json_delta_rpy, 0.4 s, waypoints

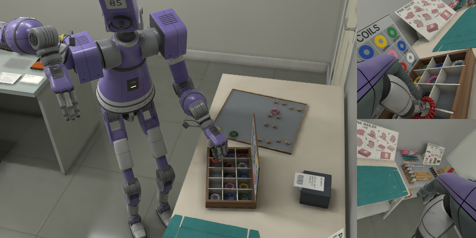R 430 -322 572, 0 0 -100, 100 0 0, 96, tips 15 -12 123, 21 106 124, 4 106 125, -13 107 122. L 445 210 86, 29 1 -96, -94 -21 -28, 0, tips 15 -37 125, 16 -55 126, 6 -44 72, -10 -41 64. Base. Camera 1574 -434 1397, -71 30 -64, 43 90 -6

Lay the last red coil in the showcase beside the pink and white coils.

{"right": {"position": {"x": 0.3, "y": 0.7, "z": -0.7}, "rotation": {"roll": 0.0, "pitch": 0.1, "yaw": 0.0}}, "left": {"position": {"x": 79.1, "y": -48.1, "z": -6.6}, "rotation": {"roll": 0.2, "pitch": -4.6, "yaw": 2.3}, "thumb": {"thumb_x": 0.1, "thumb_y": -2.5, "thumb_z": -0.7}, "index": {"index_x": 0.3, "index_y": 2.8, "index_z": -1.1}, "middle": {"middle_x": 0.0, "middle_y": 0.0, "middle_z": 0.2}, "ring": {"ring_x": 0.0, "ring_y": 0.0, "ring_z": 0.2}}}
